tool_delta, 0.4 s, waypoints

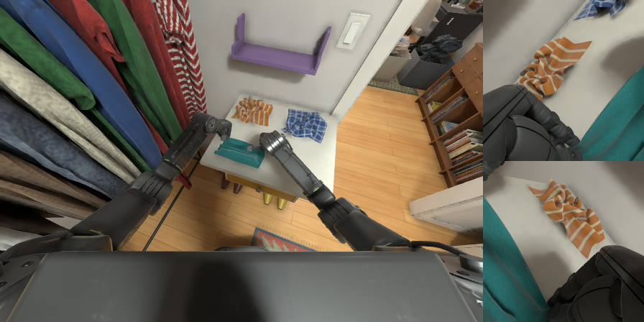R 105 591 452, 0 100 8, 2 -8 100, 0, tips 13 33 106, 18 43 106, 3 41 106, -11 38 102, -23 40 92. L -57 588 519, 4 100 8, -55 9 -83, 0, tips 13 -31 105, 18 -42 106, 3 -39 106, -10 -39 102, -24 -40 92. Base. Head 0 57. Camera 1457, 2 84 54, 100 -2 0

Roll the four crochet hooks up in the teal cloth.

R506481488494500500500t501517494i499488496m500495498r500500500l499500500 L505521488506501500501t501485495i498510496m500504498r500500500l501499500
